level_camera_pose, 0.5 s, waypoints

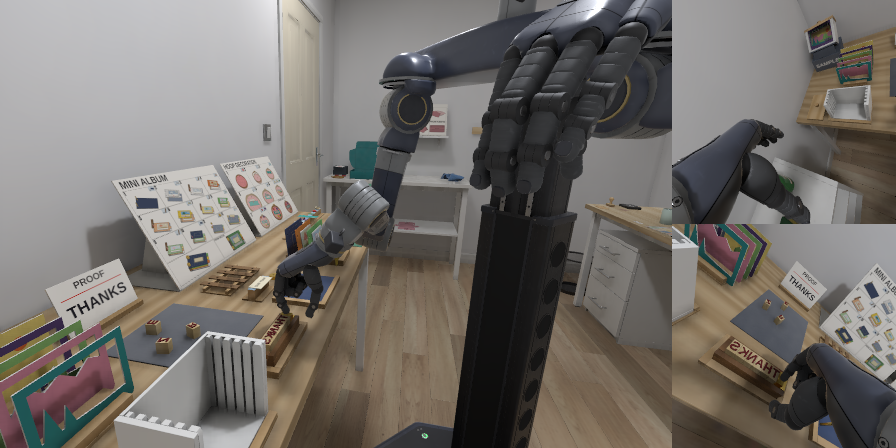R -68 327 584, -2 100 0, -98 -1 22, 18, tips 16 23 124, 15 70 125, 6 43 74, -10 40 66, -22 39 59. L 153 25 263, 0 100 0, 84 0 55, 96, tips 15 12 123, 21 -106 124, 4 -106 125, -13 -107 122, -28 -104 102. Base. Camera 384, 0 26 97, 100 -2 0
R483582396498600500402499522018t500500500i500500500m500500500r500500500l500500500 L538506316500600500584500555096t500500500i500500500m500500500r500500500l500500500 B500500500

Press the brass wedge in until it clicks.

R480580397501600500402501522019i500501501
